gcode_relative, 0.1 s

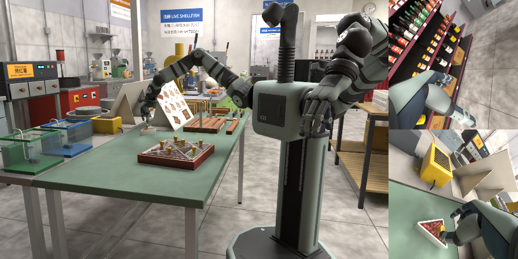R 376 -667 84, 1 1 -100, -1 -100 -1, 22, tips 13 15 104, 13 64 105, 5 36 62, -8 34 55. L 502 449 264, 1 0 -100, -100 -8 -1, 81, tips 13 10 103, 18 -89 104, 3 -89 105, -11 -90 102. Base. Camera 1069 806 411, -55 -80 -23, -82 57 0

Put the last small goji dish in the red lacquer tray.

T1 G91 G1 X-1.1 Y0.0 Z-3.8 A0.0 B0.0 C0.0 S21.9
